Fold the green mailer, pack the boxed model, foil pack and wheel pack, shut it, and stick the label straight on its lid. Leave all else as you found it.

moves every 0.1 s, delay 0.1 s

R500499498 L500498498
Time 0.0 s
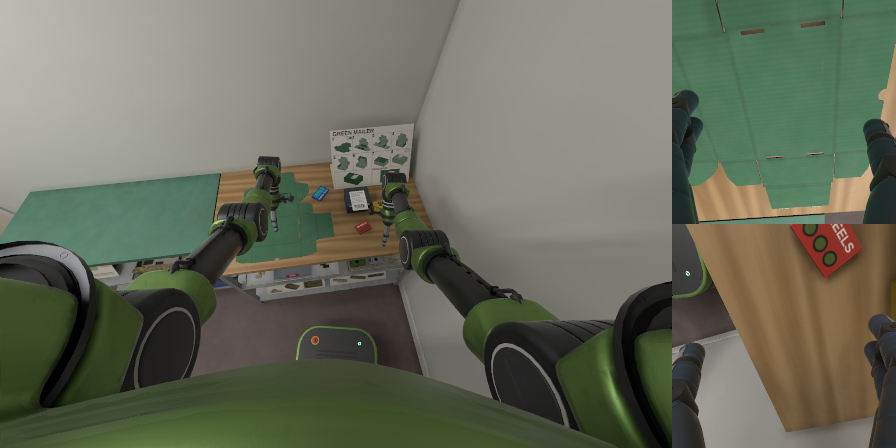C560 R556716370500600500507500600126t500425646i512574647m488574647e558629306 L440710385500600500493500400126t500575645i512426647m488426647e445621322

B501504503
B503513510
L499499498 B505526520
B507539529
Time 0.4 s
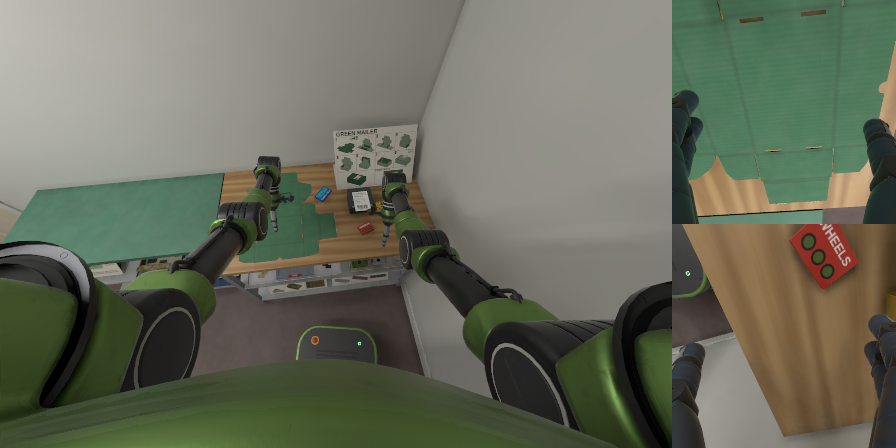C560 R554716370499600500507500600126t500425646i512574647m488574647e557629306 L439709385499600500493500400126t500575645i512426647m488426647e444620323

B509549536
B510555541
B510559544
B510559544
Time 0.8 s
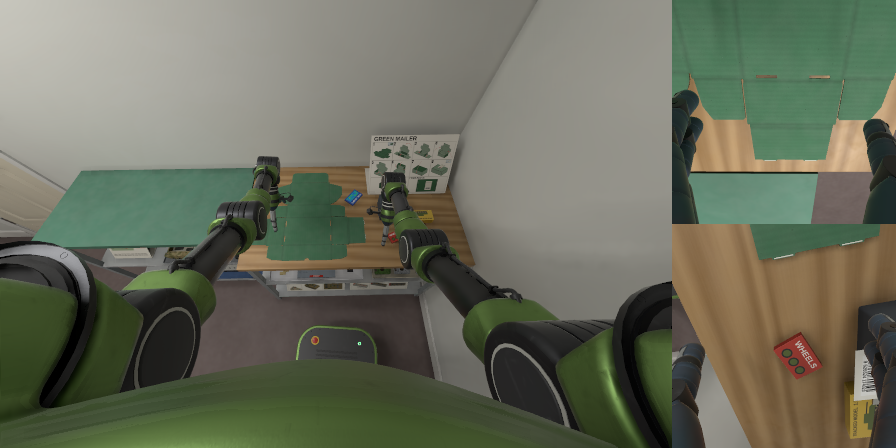C560 R555716370500600500507500600126t500425646i512574647m488574647e558629305 L440710385500600500493500400126t500575645i512426647m488426647e445620321

R503498496 B509555542
B508547537
B507538530
B505527521
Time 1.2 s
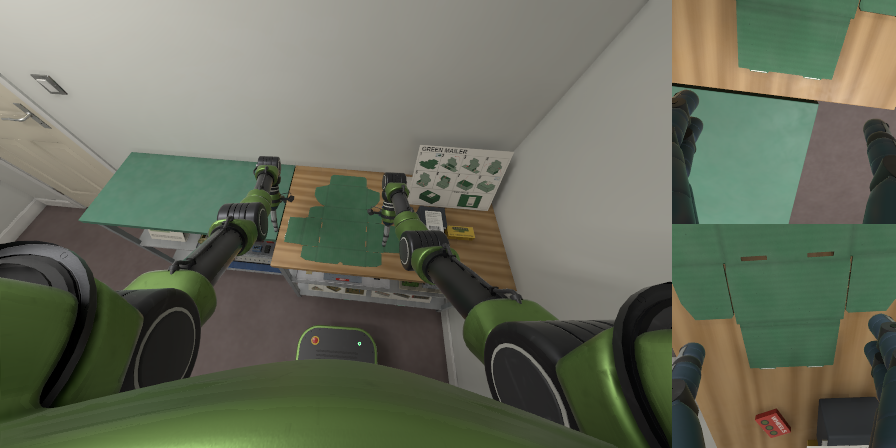C560 R557716369501600500507500600126t500425646i512574647m488574647e562629304 L441710385501600500493500400126t500575645i512426647m488426647e450621321

B503515511
hold
hold
hold
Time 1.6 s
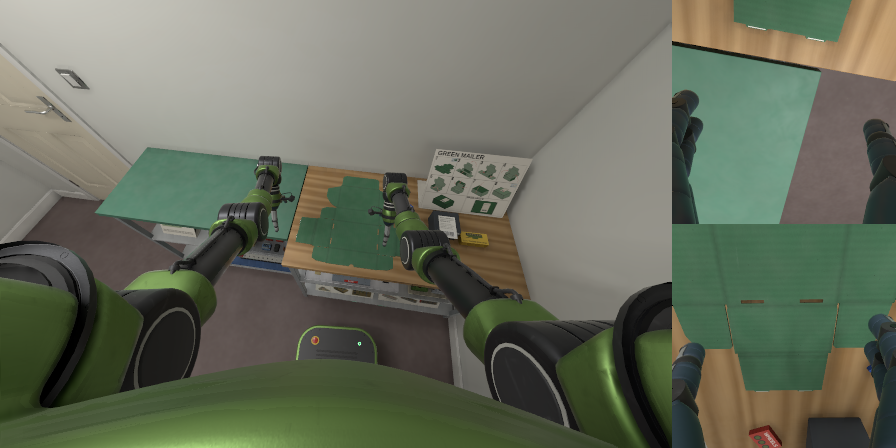C560 R557716370500600500507500600126t500425646i512574647m488574647e559629306 L441710385500600500493500400126t500575645i512426647m488426647e446621322

hold
hold
hold
hold
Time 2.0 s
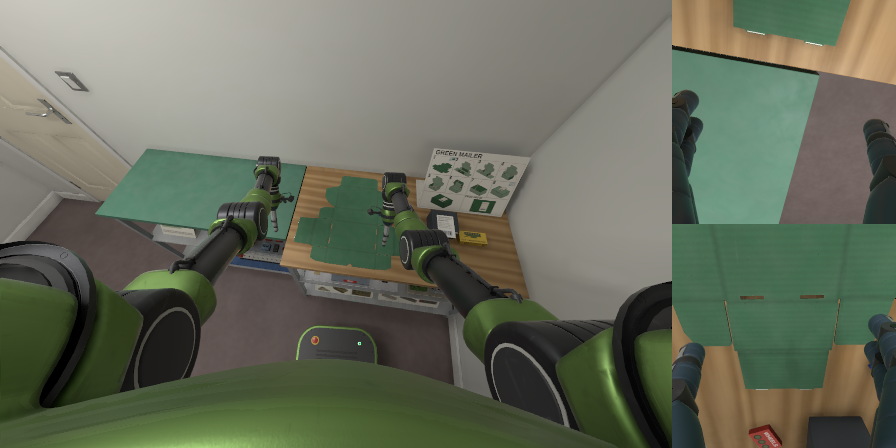C560 R556716370500600500507500600126t500425646i512574647m488574647e558629306 L440710385500600500493500400126t500575645i512426647m488426647e445620322

hold
hold
R503498499501499502500t500501500i500499500m500499500 L503497498501501499500t500499500i500501500m500501500
R507496504507494512500t500502501i500498501m500498501 L511496503503506495500t500497501i500502501m500502501
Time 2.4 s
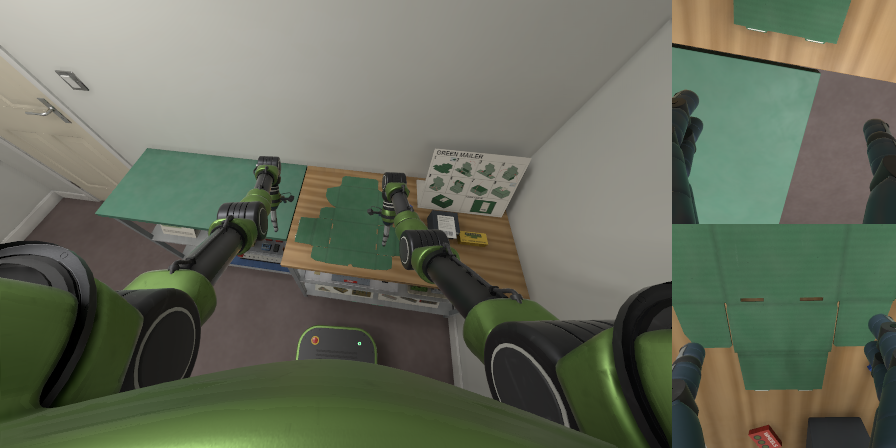C560 R556716370500600500507500600126t500425646i512574647m488574647e558629306 L440710385500600500493500400126t500575645i512426647m488426647e445620322

R512493509513488524500t500509503i500493502m500493502 L520496508506511491500t500491503i500507502m500507502
R517492512518484533500t500502501i500498501m500498501 L527495513508515487500t500498501i500502501m500502501
R520490515520482533500t500508503i500494502m500494502 L533494515510518485500t500492503i500506502m500506502
R523487521520483518500t500500498i500499499m500499499 L542492521515524481500t500500498i500500499m500500499
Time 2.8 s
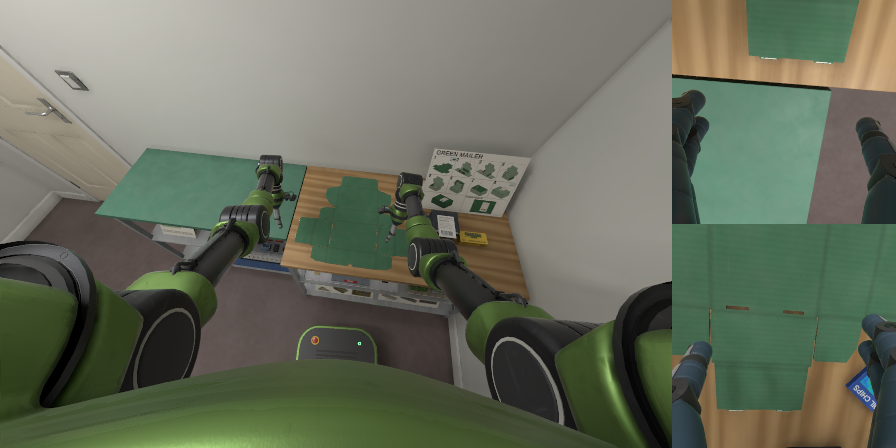C560 R560713375467593514494483598122t500430648i512569648m488569648e566633301 L448708390514599507478510403122t500570647i512430648m488430648e447622321

R525484528521485500500 L552492526521530478500t500493501i500505501m500505501
R526482532528483495500i500500498m500500498 L557491530528535477500t500504497i500498498m500498498
R527482532536478498500t500504499i500495499m500495499 L560491531534538479500t500496498i500505498m500505498
R529482531542472499500t500511499i500490499m500490499 L561490532539538483500t500493498i500508498m500508498
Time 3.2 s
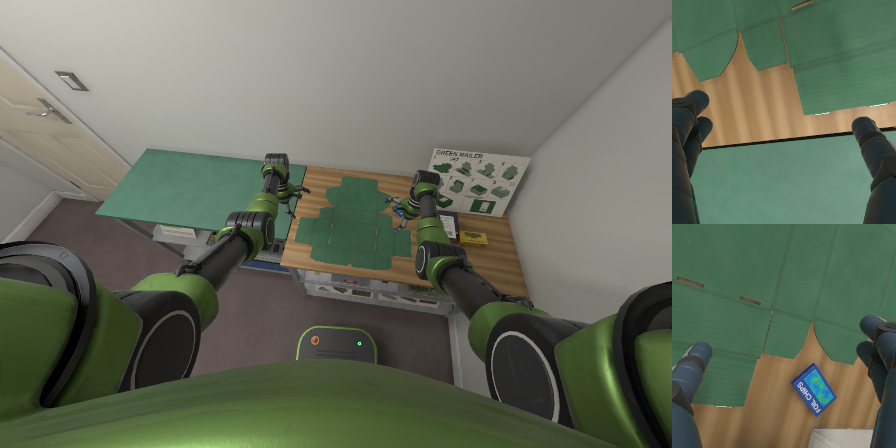C560 R568708385460585534474454585117t500432646i512566647m488566647e569635297 L468706400544587522451544425117t500567646i512433647m488433647e450627316

R529483530542471496500t500511500i500489500m500489500 L559491530541535488500t500490499i500510499m500510499
R521488521530479495500t500511500i500489500m500489500 L543493521531524493500t500489500i500511500m500511500
R511494511516489496500t500512500i500489500m500489500 Lt500488500i500512500m500512500
R503497503t500511500i500489500m500489500 Lt500488500i500512500m500512500
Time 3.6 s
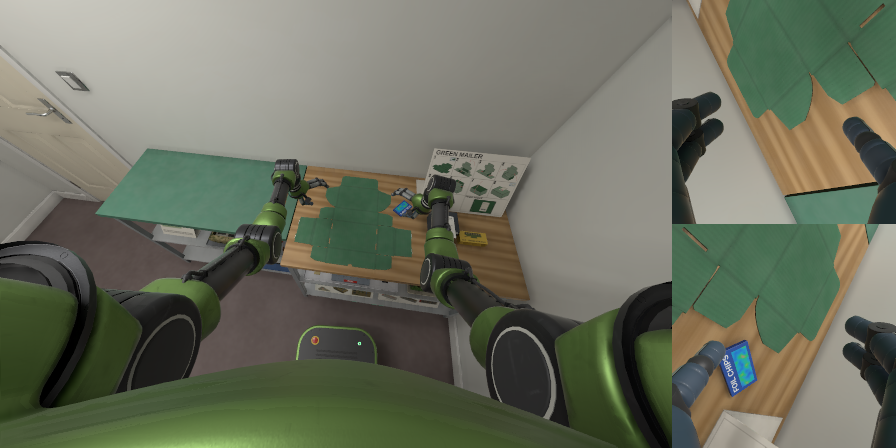C560 R575703395451570552453429552090t500446646i512553647m488553647e571639292 L484703409562570534439571465090t500554646i512447647m488447647e452631312

Rt500503500i500499500m500499500 Lt500498500i500502500m500502500
Rt500510500i500492500m500492500 Lt500487499i500510500m500510500
Rt500503500i500497500m500497500 Lt500499500i500501500m500501500
Rt500504500 Lt500487499i500511500m500511500
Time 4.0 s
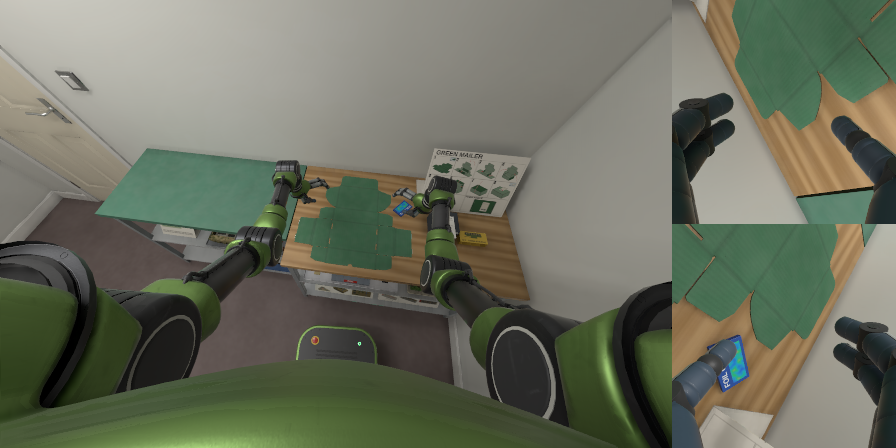C560 R576703394451570552452428551075t500454646i512546647m488546647e572639291 L484703409563570535439572466073t500544645i512454647m488454647e453632311

Rt500506499i500495499m500495499 L500498498t500501500i500501500m500501500
R499499498t500500499i500498500m500498500 L500498497i500501500m500501500
Rt500499500i500499500m500499500 L499498497
hold
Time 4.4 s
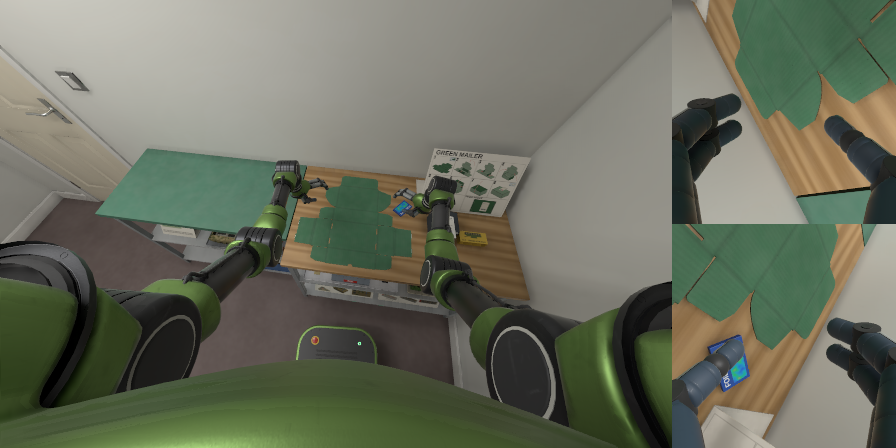C560 R575703394451570552452428551067t500458645i512542647m488542647e571639291 L484703409563570535439572466068t500543645i512458647m488458647e453632311

hold
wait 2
R500500499 L500501499
R500506499e501506502 L500506499e500505503
R500515499e501515502 L500515499e500514503
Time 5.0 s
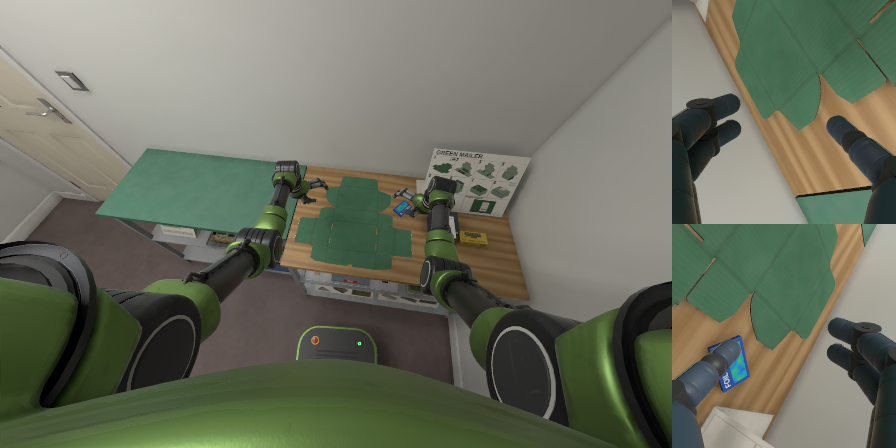C560 R575703394451570552452428551070t500456646i512543647m488543647e571639291 L484703408563570535439572466069t500544645i512457647m488457647e453633310

R499524499e501523502 L500524498e500522503
R499530499e501525503 L500531499e500523504
R499531499e501525503 L500531499e500523505
R500529499e501525503 L499528499e500523504
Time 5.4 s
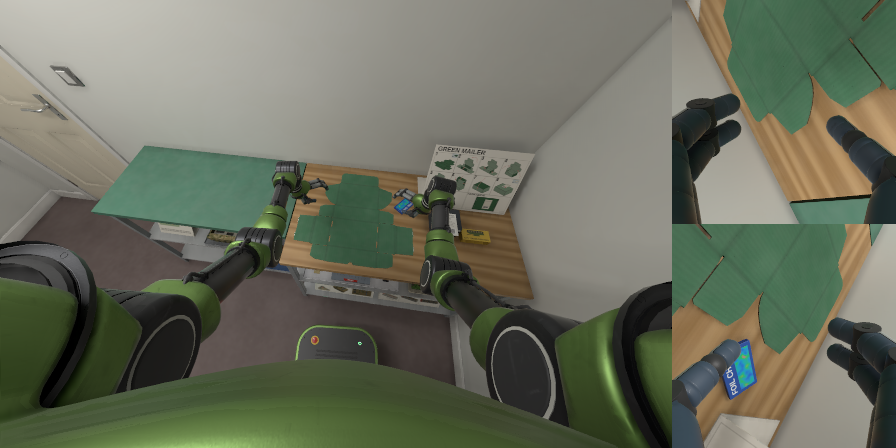C560 R575704394451570552452428551070t500456646i512543647m488543647e571639291 L484704409563570535439572466069t500544645i512457647m488457647e453632310

R500526499e501525502 L499526499e500524503
R500524498e501525502 L499524498e500525502
R500519498e501526501 L500519498e500526501
L500511498
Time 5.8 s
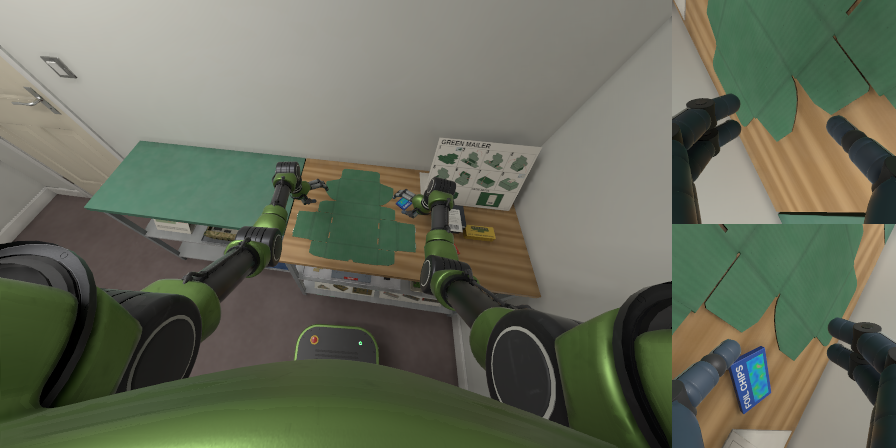C560 R575704394451570552452428551070t500456646i512543647m488543647e571640291 L484704409563570535439572466069t500544645i512457647m488457647e453633310

hold
hold
R499500499
hold
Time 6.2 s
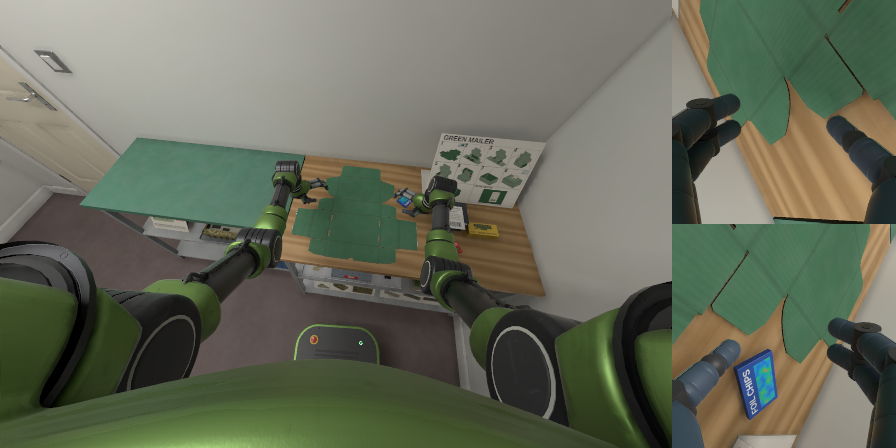C560 R576703394451570552452428551070t500456646i512543647m488543647e571639291 L484703408563570535439572466069t500544645i512457647m488457647e453633310

hold
hold
R498512501501500501500 L498512501
R497524502 L497525502
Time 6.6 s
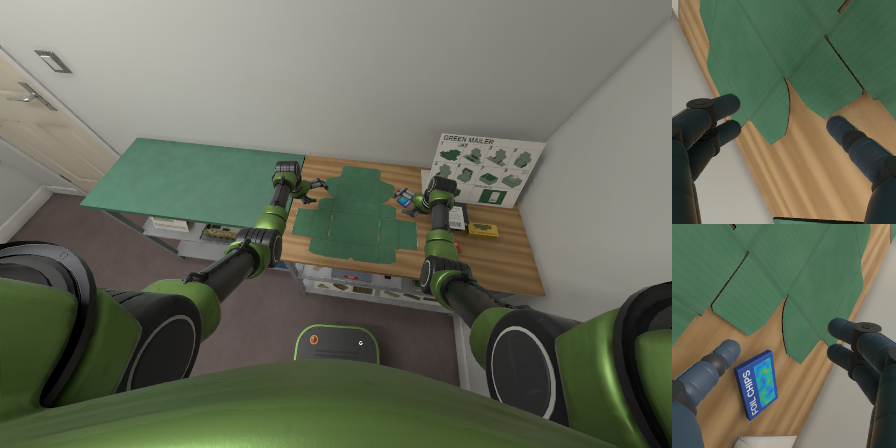C560 R575703394451570552452428551070t500456646i512543647m488543647e571639291 L484703409563570535439572466069t500544645i512457647m488457647e453633310

R496528501 L497529500
R495523498 L500523497
R492513492 L503514490
R489506485 L505506483
